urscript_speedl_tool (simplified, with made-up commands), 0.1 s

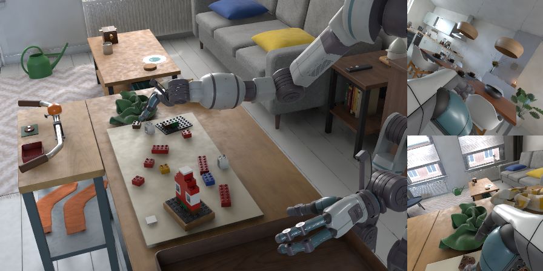R -287 951 1774, -69 72 3, 6 2 100, 35, tips 21 20 153, 21 96 155, 8 54 93. L 160 741 824, -90 39 19, 29 22 93, 119, tips 21 14 152, 30 -130 154, 6 -130 154. Base. Camera 1030, -2 52 86, 100 4 0

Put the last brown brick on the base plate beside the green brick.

right: speedl(in_tool([0.028, -0.028, 0.075, -0.27, 0.01, 0.21]), a=5)
right: rq_move(179)
right: set_thumb([0.000, 0.000, 0.000])
right: set_index([0.000, 0.000, 0.000])
right: set_middle([0.000, 0.000, 0.000])
left: speedl(in_tool([0.000, 0.000, 0.000, 0.00, 0.00, 0.00]), a=5)
left: rq_move(0)
left: set_thumb([0.000, 0.000, 0.000])
left: set_index([0.000, 0.000, 0.000])
left: set_middle([0.000, 0.000, 0.000])
set_base([0.000, 0.000, 0.00])
